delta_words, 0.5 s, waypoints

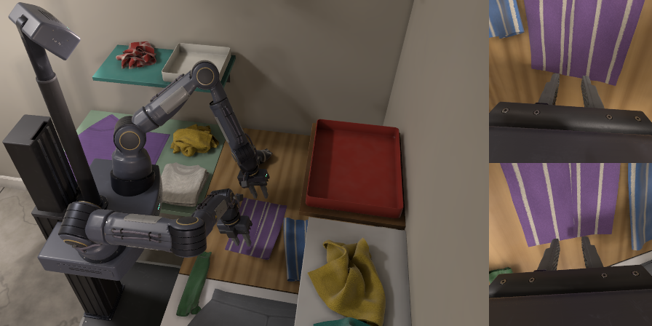R -34 1349 972, 28 96 -8, 92 -30 -26, 35. L 36 1348 1198, 29 95 -8, -92 30 27, 35. Base. Camera 2154, -1 70 72, 100 2 0

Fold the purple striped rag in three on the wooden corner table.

R left 26 down 2 away 10 tipaway 3 tipleft 10 open 4 L left 30 down 3 away 7 tipaway 3 tipleft 10 open 3 B500500500
